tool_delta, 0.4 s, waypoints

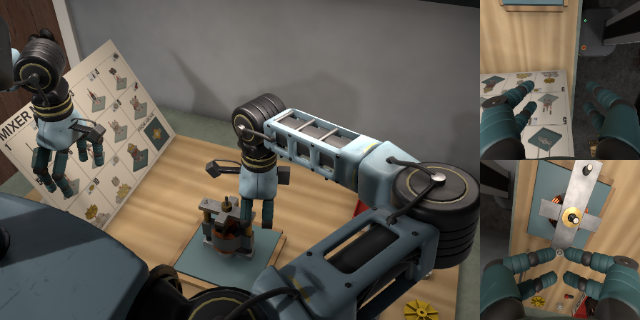R 24 636 601, 0 100 0, 9 0 100, 9, tips 19 -13 108, 19 13 109, -19 11 108, -19 -11 108. L -314 565 653, 1 100 0, -39 1 -92, 74, tips 18 45 131, 19 -45 131, -19 -45 131, -19 45 131. Base. Camera 780, -1 64 77, 100 1 0

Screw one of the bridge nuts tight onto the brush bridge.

R503511500499500427501t500500501i500499500m500502501r500498501 L500500500500500500501t500500500i500500500m500500500 B500500500
